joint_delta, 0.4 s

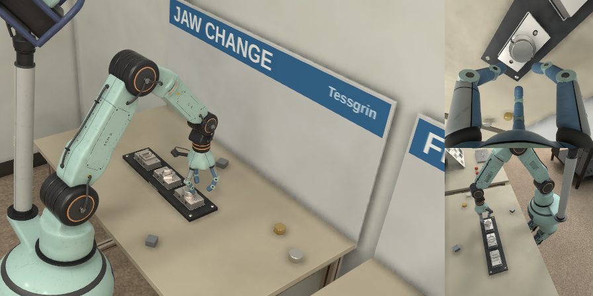R joints -7 21 109 -2 42 -2, 444 54 87, 1 -1 -100, 98 19 1, 51, tips 0 -33 146, 29 17 147, -29 16 147. Torso joints 274. Base. Camera -412 -1093 1128, 54 66 -53, 80 -60 7

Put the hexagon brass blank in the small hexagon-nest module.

R606555391527553404494t500501501i498499500m501500500 B500500500
